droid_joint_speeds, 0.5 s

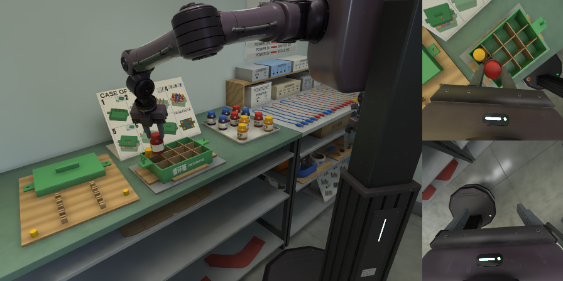R joints -32 -3 5 117 -2 -86 -4, 285 -244 805, 0 0 -100, 0 -100 0, 110. L joints 92 126 -108 96 -59 11 -134, 227 623 965, 33 -8 -94, -25 -97 0, 37. Torso joints 826. Base. Camera -658 542 1349, 89 -12 -43, -15 -99 -4

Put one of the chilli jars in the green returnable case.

[0.00, 0.00, 0.00, 0.00, 0.00, 0.00, 0.00, 0.00, -0.02, -0.01, 0.00, -0.05, 0.01, 0.03, -0.03, 0.75, 0.000, 0.000, 0.000, 0.000]
